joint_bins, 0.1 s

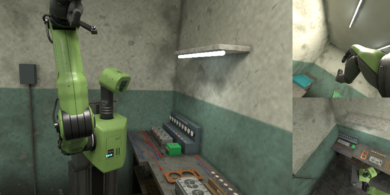R joints 116 12 84 -102 -6, 502 -279 1621, 86 -18 -48, 48 -9 88, 14, tips 17 27 107, 17 67 108, 6 43 75, -10 40 66. Torso joints 633. Base. Camera 880 -397 1513, -78 60 -16, 60 80 5

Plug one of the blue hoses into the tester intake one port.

129 128 129 127 128 38 128 128 128 128 128 128 128 128 128 128 128 128 128 124 128 128
